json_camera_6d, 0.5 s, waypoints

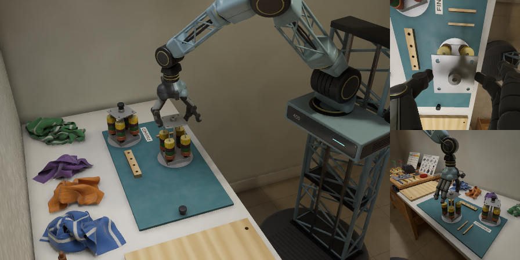R -85 -43 1713, 2 83 56, 93 -22 29, 86, tips 0 -57 176, 30 98 176, 0 52 178, -30 95 176. Camera 1104, 0 -84 -55
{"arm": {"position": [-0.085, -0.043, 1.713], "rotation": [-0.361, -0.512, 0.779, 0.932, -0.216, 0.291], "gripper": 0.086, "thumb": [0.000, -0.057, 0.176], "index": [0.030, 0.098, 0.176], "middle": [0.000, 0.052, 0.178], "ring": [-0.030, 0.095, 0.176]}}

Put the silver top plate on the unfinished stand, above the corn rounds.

{"arm": {"position": [-0.083, -0.035, 1.718], "rotation": [-0.365, -0.512, 0.777, 0.931, -0.218, 0.294], "gripper": 0.071, "thumb": [0.000, -0.035, 0.174], "index": [0.030, 0.099, 0.175], "middle": [0.000, 0.020, 0.173], "ring": [-0.030, 0.095, 0.176]}}
